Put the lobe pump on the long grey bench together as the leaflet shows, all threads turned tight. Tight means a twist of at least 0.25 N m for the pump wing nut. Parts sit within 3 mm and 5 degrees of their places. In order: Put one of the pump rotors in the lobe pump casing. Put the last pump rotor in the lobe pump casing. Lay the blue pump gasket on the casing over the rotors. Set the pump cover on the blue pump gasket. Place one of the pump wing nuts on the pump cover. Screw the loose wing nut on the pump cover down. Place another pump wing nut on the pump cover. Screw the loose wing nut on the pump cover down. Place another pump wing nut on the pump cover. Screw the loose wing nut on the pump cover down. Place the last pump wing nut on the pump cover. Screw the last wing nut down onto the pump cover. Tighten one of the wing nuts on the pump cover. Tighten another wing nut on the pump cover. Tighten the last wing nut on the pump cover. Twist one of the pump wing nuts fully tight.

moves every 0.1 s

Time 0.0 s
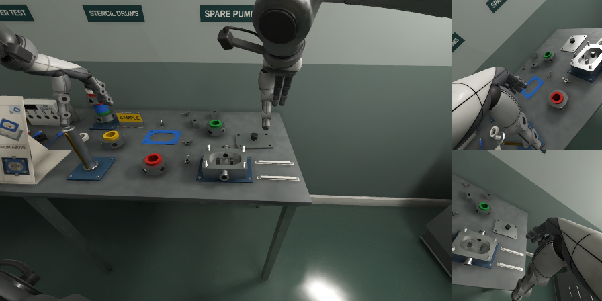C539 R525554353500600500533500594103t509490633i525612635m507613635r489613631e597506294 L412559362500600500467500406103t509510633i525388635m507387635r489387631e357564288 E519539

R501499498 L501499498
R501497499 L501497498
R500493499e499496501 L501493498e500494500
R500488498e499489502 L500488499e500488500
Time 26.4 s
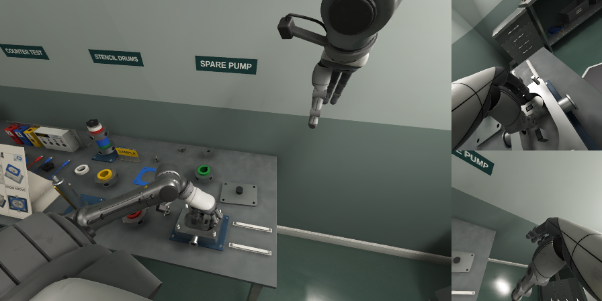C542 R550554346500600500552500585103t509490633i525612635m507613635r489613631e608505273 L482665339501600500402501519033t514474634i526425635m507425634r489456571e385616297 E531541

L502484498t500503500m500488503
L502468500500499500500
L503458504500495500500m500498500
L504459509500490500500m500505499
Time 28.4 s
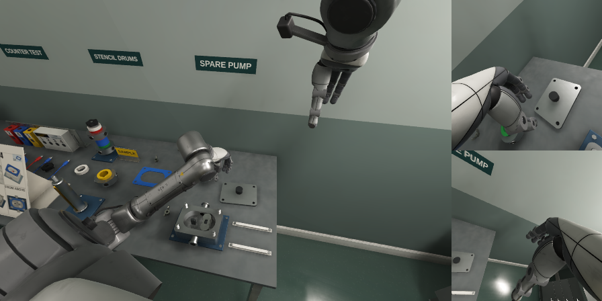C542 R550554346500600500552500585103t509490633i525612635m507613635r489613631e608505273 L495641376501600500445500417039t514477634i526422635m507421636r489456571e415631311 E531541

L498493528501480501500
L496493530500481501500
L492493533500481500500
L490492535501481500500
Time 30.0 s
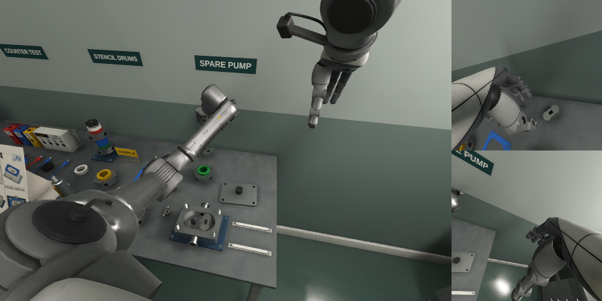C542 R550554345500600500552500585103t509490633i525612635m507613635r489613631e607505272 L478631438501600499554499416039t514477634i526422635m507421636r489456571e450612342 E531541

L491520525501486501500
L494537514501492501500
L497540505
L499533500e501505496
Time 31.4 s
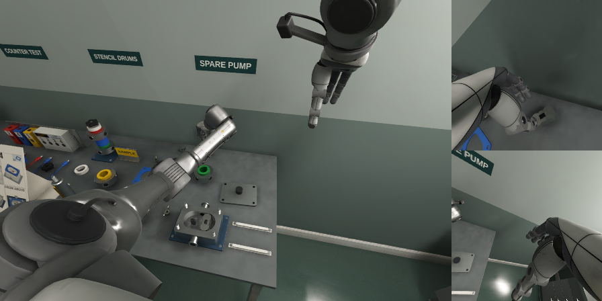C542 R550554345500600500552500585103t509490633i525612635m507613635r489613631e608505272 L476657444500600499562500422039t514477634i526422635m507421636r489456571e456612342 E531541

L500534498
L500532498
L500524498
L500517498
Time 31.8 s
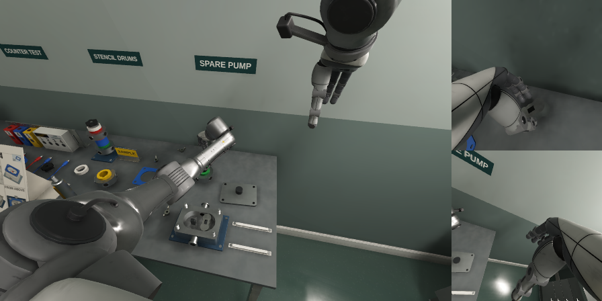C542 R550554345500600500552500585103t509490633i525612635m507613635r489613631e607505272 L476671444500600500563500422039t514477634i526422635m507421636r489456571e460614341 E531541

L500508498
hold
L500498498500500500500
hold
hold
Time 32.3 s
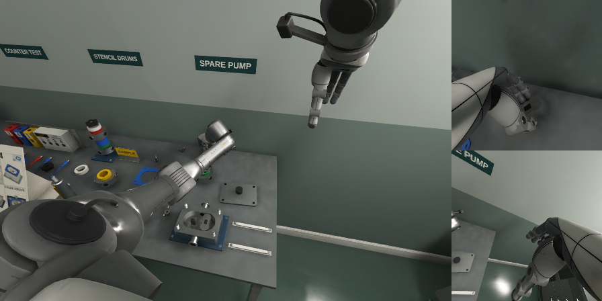C542 R550554345500600500552500585103t509490633i525612635m507613635r489613631e607505272 L476673444500600500563500422039t514477634i526422635m507421636r489456571e460614340 E531541

hold
hold
hold
L500497498
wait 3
Lt500497500i500502500m500504499
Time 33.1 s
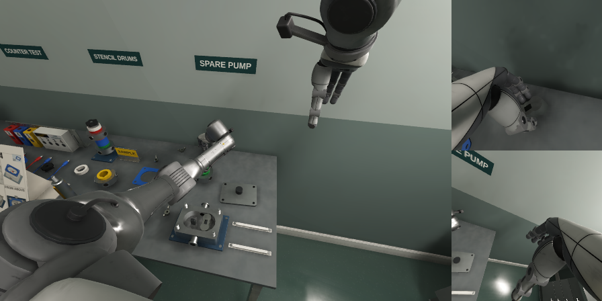C542 R550554345500600500552500585103t509490633i525612635m507613635r489613631e607505272 L476673444500600500563500423039t514477634i526422635m507421636r489456571e460614341 E531541

Lt501496500i500503500m500506499
Lt501496500i500503500m500505500
Lt501496500i500503500m500504500
Lt501497500i500503500m500504500
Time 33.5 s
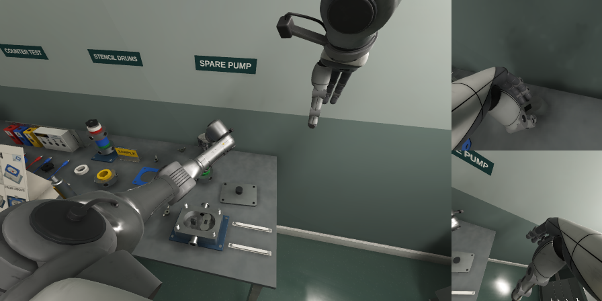C542 R550554345500600500552500585103t509490633i525612635m507613635r489613631e607505272 L476673444500600500563500423029t515472634i526426635m507428635r489456571e460614341 E531541

Lt501497500i500503500m500505500
Lt501496500i500503500m500504500
Lt500501500i500503500m500499500
Li500503501m500499500
Li500503501
Lt500494499i500501499m500503499
Lt501485497i499505498m500507498r500500498
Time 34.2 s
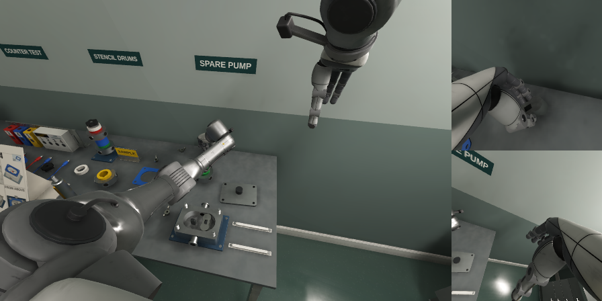C542 R550554345500600500552500585103t509490633i525612635m507613635r489613631e608505272 L476673444500600500563500423024t515471634i526430635m507430635r489456571e460614341 E531541

Lt501485497i499505498r500500497
Lt501484496i499507498m499507497r500500497
Lt501484495i499508498m499508497r500500497
Lt501482495i499509498m499510497r500500497
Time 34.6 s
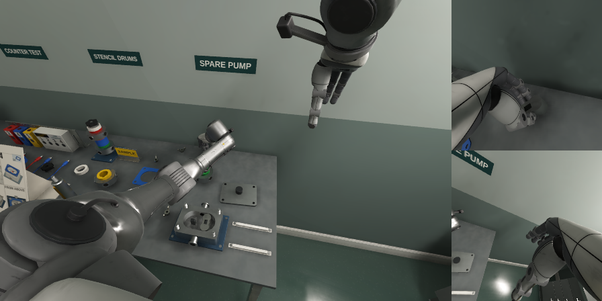C542 R550554345500600500552500585103t509490633i525612635m507613635r489613631e607505272 L476673444500600500563500422022t515469634i525430635m507430635r489456567e460614341 E531541

Lt501482495r500500497
Lt501481494i499509497m500510496r500499497
Lt501480494i499509497r500499497
L500490498t501479494m500510496r500499497
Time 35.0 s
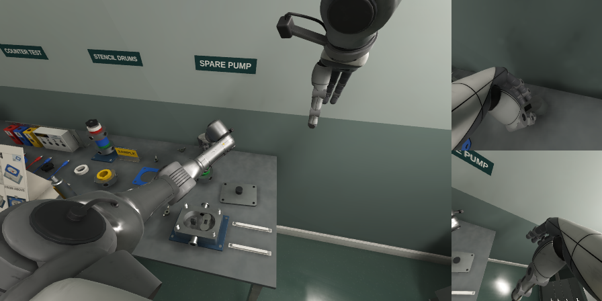C542 R550554345500600500552500585103t509490633i525612635m507613635r489613631e607505272 L476673444500600500563500423022t515469634i526431635m507431635r489455563e460614341 E531541

L500474498t501479493i499509497
L500458496500501500500t501477493i498510497m499511496r500499498
L499447493500502500500t502475492i498511497m499513495
L497450484500506500500t502475491r500499499e478502498
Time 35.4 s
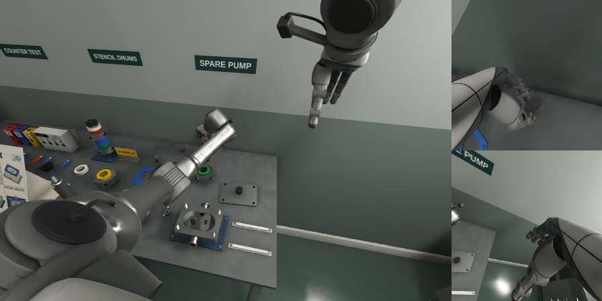C542 R550554345500600500552500585103t509490633i525612635m507613635r489613631e608505272 L476659443500600500562500422021t515469634i525430635m507431635r489454561e456614340 E531541

L493460471500513500500t502475491i499512496
L491476461499517500500t501476491m499513494
L491484458499519500500t501476492
L498489457500519500500t501476492
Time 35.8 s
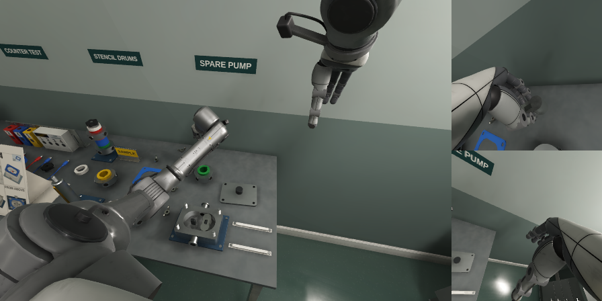C542 R550554345500600500552500585103t509490633i525612635m507613635r489613631e608505272 L473647427500600501540501408021t515469634i526431635m507431635r489454560e440622332 E531541

L507490457500519500500t501475492
L520490459499519500500t501475492
L530489461499519500500t501475492i498511497e492507489
L538489462499518500500t501475492e499505493
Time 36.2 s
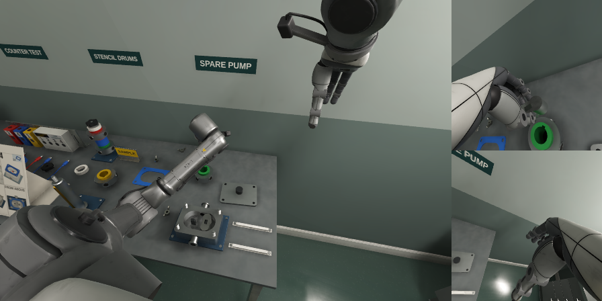C542 R550554346500600500552500585103t509490633i525612635m507613635r489613631e608505272 L481644411500600501514501401021t515469634i526431635m507431635r489454560e432628324 E531541

L543489464499517500500t501475491e507505496
L544492466499516500500t501475491e512505498
L542497468499515500500t501475491e512505497
L532506475499512499500t501475491
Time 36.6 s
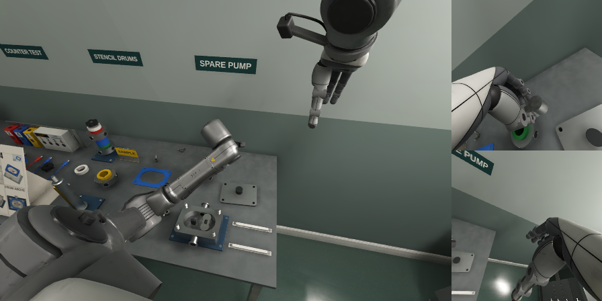C542 R550554346500600500552500585103t509490633i525612635m507613635r489613631e608505273 L499642397499600500492500400021t515469634i525431635m507431635r489454560e435631322 E531541

L516517487t501476491
L505518495t501476491
L501509498t501476491
Lt500476491
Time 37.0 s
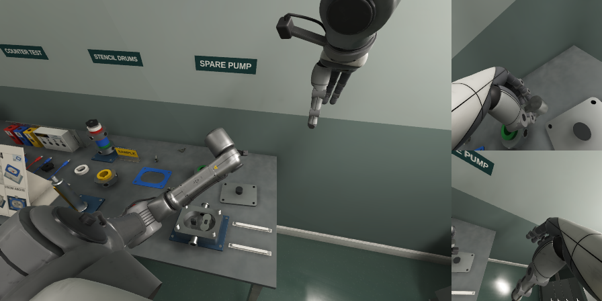C542 R550554346500600500552500585103t509490633i525612635m507613635r489613631e608505273 L501649396500600500489500401021t515469634i525431635m507431635r489454560e436633318 E531541

Lt500476492
Lt500476492
Lt500476492
L500498499t500476492 B500500501
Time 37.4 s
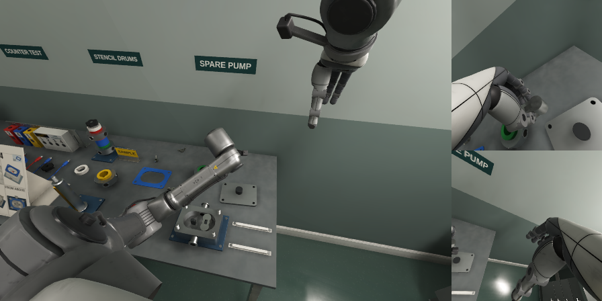C542 R550554346500600500552500585103t509490633i525612635m507613635r489613631e608505273 L501649396500600500489500401021t515469634i525431635m507431635r489454560e436633318 E531541

Lt500475492 B496499509
Lt500475492 B490498524
Lt500475491 B484497541
Lt500475491 B479497555
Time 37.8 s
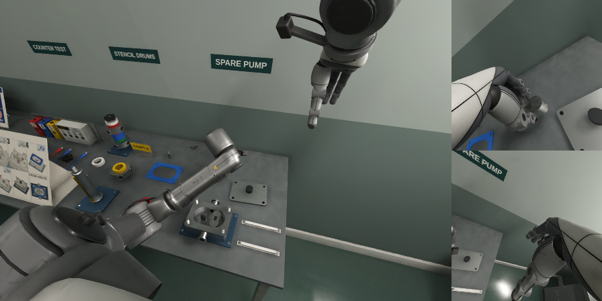C542 R549554345500600500552500585103t509490633i525612635m507613635r489613631e608505270 L500649395500600500489500401021t515469634i525431635m507431635r489454560e437633320 E531541

Lt500475491 B476496564
Lt500476491 B474495567
Lt500476491 B475495566
Lt499476491 B477495559
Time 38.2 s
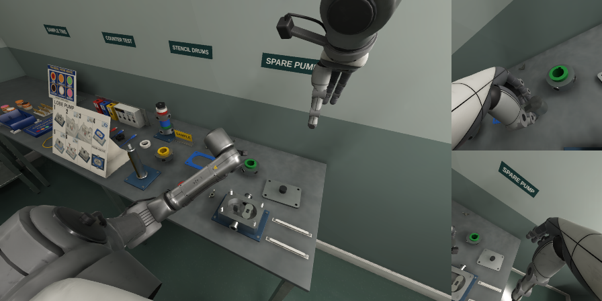C542 R550554345500600500552500585103t509490633i525612635m507613635r489613631e610505271 L501649396500600500489500401021t515469634i525431635m507431635r489454560e439633321 E531541

Lt499476492 B482496547
Lt499476492 B488498532
Lt499476492 B494499515
Lt499476492
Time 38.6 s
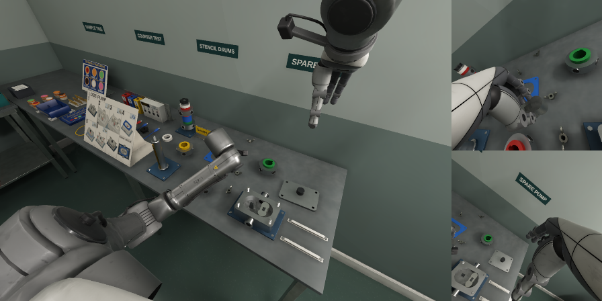C542 R550554346500600500552500585103t509490633i525612635m507613635r489613631e609505273 L502649396501600500489500401021t515469634i525431635m507431635r489454560e437633319 E531541

Lt499475492
Lt499475492
Lt499475491
Lt499475491
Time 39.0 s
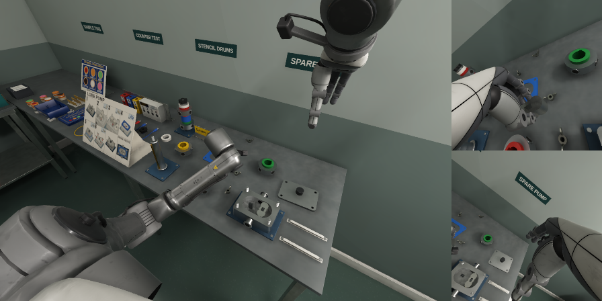C542 R550554346500600500552500585103t509490633i525612635m507613635r489613631e607505272 L501649396500600500489500401021t515469634i525431635m507431635r489454560e435633318 E531541

Lt499475491
Lt499476491
Lt499476491
Lt498476492i499511497
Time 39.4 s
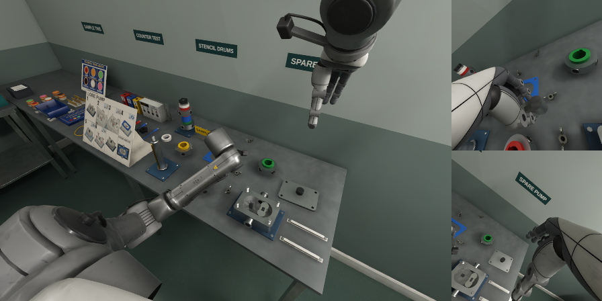C542 R550554346500600500552500585103t509490633i525612635m507613635r489613631e608505273 L501649396500600500489500401021t515469634i525431635m507431635r489454560e436633318 E531541

Lt498476492
L503496492500502500500t498476492
L511493481500506500500t498476492
L519490469500510500500t498475492
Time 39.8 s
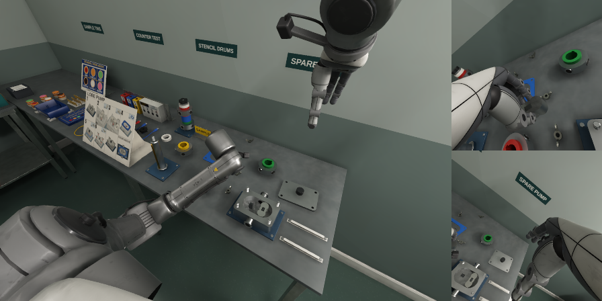C542 R550554346500600500552500585103t509490633i525612635m507613635r489613631e608505272 L503648393500600500485500401021t515469634i526431636m507431635r489454560e436634317 E531541

L525488461501514500500t498475492i499510497
L528488457501515500500t498475491
L529488455500516500500t498475491
L529488455499516500500t498475491
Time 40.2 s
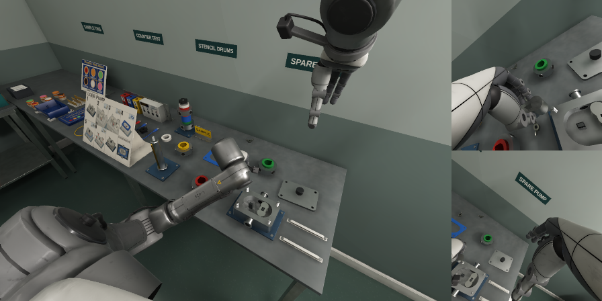C542 R550554346500600500552500585103t509490633i525612635m507613635r489613631e607505273 L515644374500600501462501407021t515469634i526431636m507431635r489454560e437636314 E531541

L529489455500516500500t498476492e509502500
L525499460500514501500t498476492m499513494
L518518471499510500500t498476492
L511531482499506500500t498475491
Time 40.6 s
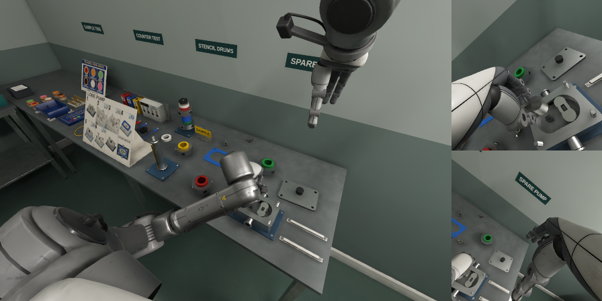C542 R550554346500600500552500585103t509490633i525612635m507613635r489613631e607505273 L525647360500600501447500415021t515469634i526431636m507431635r489454560e439638312 E531541

L504532491t498475491
L501523497t498475491
Lt498476491
L500501499t498476491
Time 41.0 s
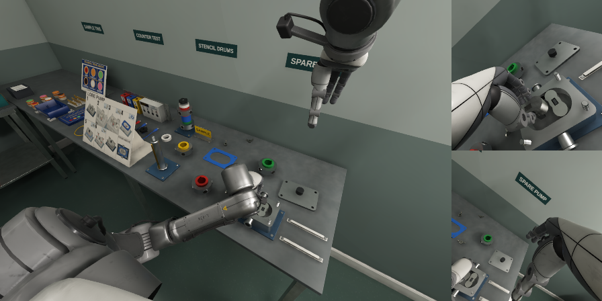C542 R550554346500600500552500585103t509490633i525612635m507613635r489613631e607505273 L525656359500600500446500416021t515469634i526431636m507431635r489454560e437640306 E531541

Lt498476492
Lt497476492
Lt497476492
Lt497475492
Lt497475491
L500498499t497475491
Lt497475491
Lt497475491
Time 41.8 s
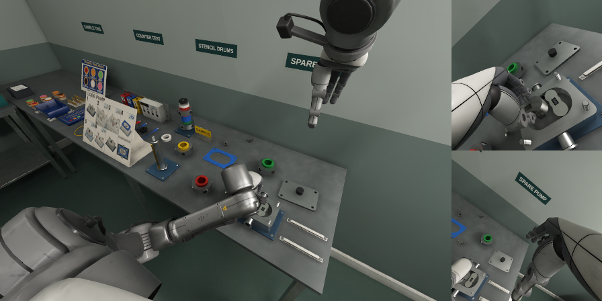C542 R550554346500600500552500585103t509490633i525612635m507613635r489613631e607505273 L525656359500600500446500416021t515469634i526431636m506431635r489454560e437640306 E531541

Lt497475492
Lt497475492
L501499499500500499500t497475491
L500501498501501499500t497475491
L500502498501501498500t497475491
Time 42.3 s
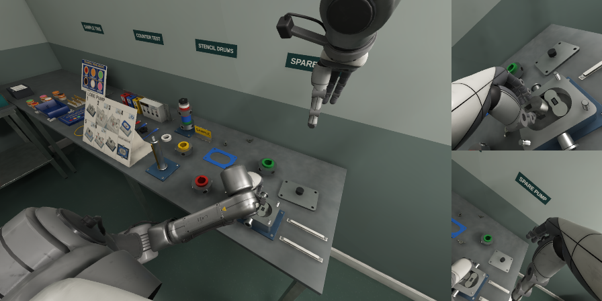C542 R550554346500600500552500585103t509490633i525612635m507613635r489613631e607505273 L525657359501600501445501416021t515469634i526431636m506431635r489454560e436641306 E531541

L500502498501500498500t497475491
L500502498t497475491
L500503498t497475491
L500504499t497476491
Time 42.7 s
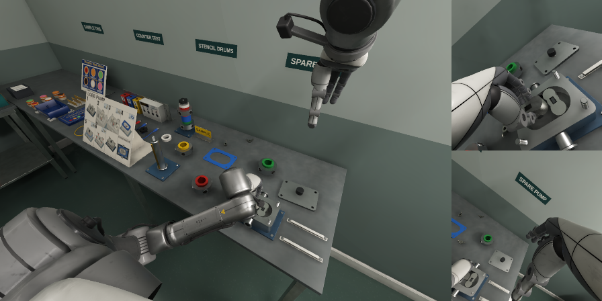C542 R550554346500600500552500585103t509490633i525612635m507613635r489613631e607505273 L525659359502600501445502416021t515469634i526431636m506431635r489454560e435641304 E531541

L500504499t497476491
L500504499t497475491
L500504499t496475492
L500503499t496475492
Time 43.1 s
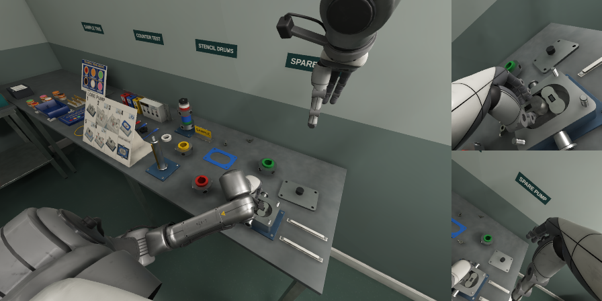C542 R550554346500600500552500585103t509490633i525612635m507613635r489613631e607505273 L525662359502600501445502416021t515469634i526431636m506431635r489454560e434642303 E531541

L501503499t496475492
L501503499t496475491m500513494
L500504498t496475491
L500504499t496475491
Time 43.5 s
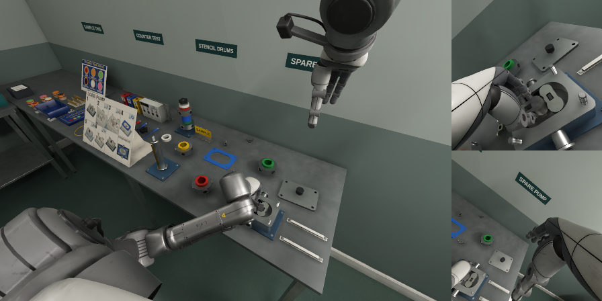C542 R550554346500600500552500585103t509490633i525612635m507613635r489613631e607505273 L525664359502600501445502416021t515469634i526431636m508431635r489454560e434642302 E531541

L500504499t496475491
Lt496475491
Lt496475491
Lt496475491
Lt496475491
L501499499t497480494i499508498m499510496
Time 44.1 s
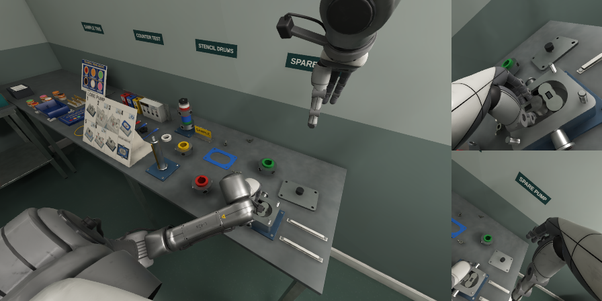C542 R550554346500600500552500585103t509490633i525612635m507613635r489613631e607505273 L525665359502600501445502416021t515469634i526431635m508431635r489454560e434642301 E531541

Lt498492498i499503499m500504498
Lt500500499i500499500m500499500
Lt500500499
Lt500500499i500499500m500499500
